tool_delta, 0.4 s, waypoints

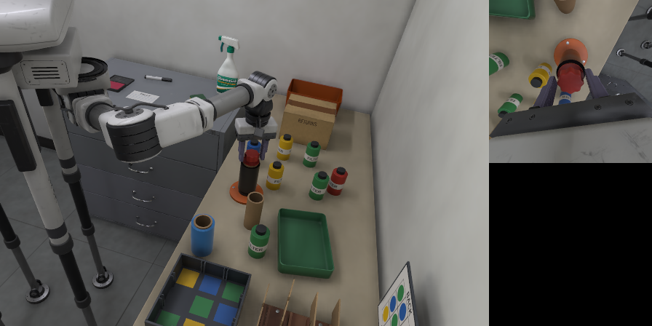R 85 591 797, 1 100 -1, -97 0 -24, 54. Base. Camera 742, 7 61 79, 99 -11 0

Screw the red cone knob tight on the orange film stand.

R500500500500500396500 B500500500
